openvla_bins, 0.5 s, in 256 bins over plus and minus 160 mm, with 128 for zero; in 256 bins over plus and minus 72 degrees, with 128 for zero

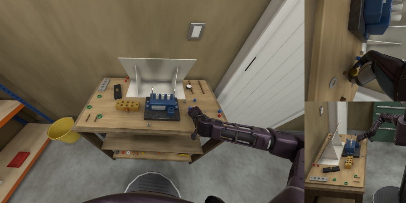R 263 84 604, 61 19 77, -51 -65 56, 10, tips 13 22 104, 13 53 105, 5 37 60, -8 34 53, -18 33 48. Base. Head 6 49. Camera 539, 0 -66 -75

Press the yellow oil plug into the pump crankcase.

130 120 120 126 126 130 0 128 128 128 128 127 127 128 128 124 128 128 126 128 128 126 128 128 128 128 128
